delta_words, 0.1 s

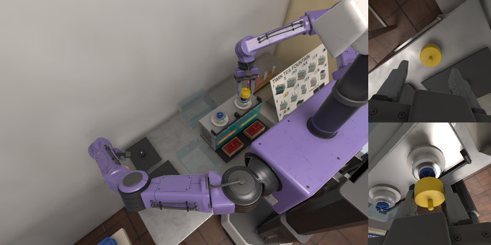R 197 751 639, 4 94 -34, 99 0 11, 47. L -440 915 360, 0 100 0, 16 0 99, 70. Base. Camera 1004, -11 83 54, 99 13 0

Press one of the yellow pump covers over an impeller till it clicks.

R down 23 away 1 tipaway 0 close 9 L right 0 B500500500
